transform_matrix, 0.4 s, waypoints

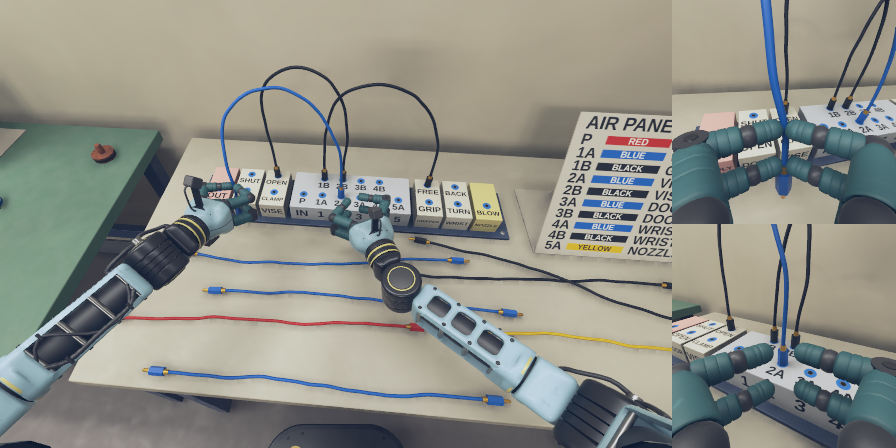R 568 -32 109, 93 35 -8, 35 -94 4, 15, tips 19 -16 109, 19 16 109, -19 16 109, -19 -16 109. L 567 194 140, 89 -34 -30, -33 -94 10, 0, tips 19 8 108, 19 -8 108, -19 -8 109, -19 9 109. Base. Head 0 54. Camera 126 1 644, 58 0 -81, 0 -100 0
right matrix: 0.064 0.350 0.935 0.568 0.071 -0.936 0.345 -0.032 0.995 0.044 -0.084 0.109; gripper: 0.015; thumb: 0.019 -0.016 0.109; index: 0.019 0.016 0.109; middle: -0.019 0.016 0.109; ring: -0.019 -0.016 0.109
left matrix: 0.312 -0.329 0.891 0.567 -0.012 -0.939 -0.343 0.194 0.950 0.096 -0.297 0.140; gripper: 0.000; thumb: 0.019 0.008 0.108; index: 0.019 -0.008 0.108; middle: -0.019 -0.008 0.109; ring: -0.019 0.009 0.109
base: 0.000 0.000 0.000
head: 0.001 0.949

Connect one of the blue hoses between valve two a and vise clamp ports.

right matrix: 0.062 0.349 0.935 0.568 0.070 -0.936 0.345 -0.033 0.996 0.044 -0.083 0.109; thumb: 0.019 -0.015 0.109
left matrix: 0.069 -0.339 0.938 0.622 0.023 -0.940 -0.341 0.153 0.997 0.045 -0.057 0.145; thumb: 0.019 -0.008 0.093; index: 0.019 0.014 0.083; middle: -0.019 0.014 0.083; ring: -0.019 -0.014 0.083
